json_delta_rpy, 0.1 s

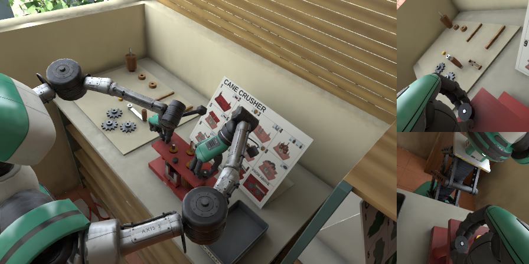R 532 -221 135, 0 1 -100, -87 49 0, 22, tips 16 28 124, 23 64 125, 6 65 124, -10 42 56, -22 42 51. L 554 -14 135, 0 0 -100, -41 -91 0, 21, tips 14 -27 124, 23 -64 125, 5 -62 125, -10 -42 56, -22 -42 51. Base. Camera 47 -529 846, 59 43 -68, 66 -75 9

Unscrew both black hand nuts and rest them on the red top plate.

{"right": {"grip": 0.07}, "left": {"grip": 0.06}}
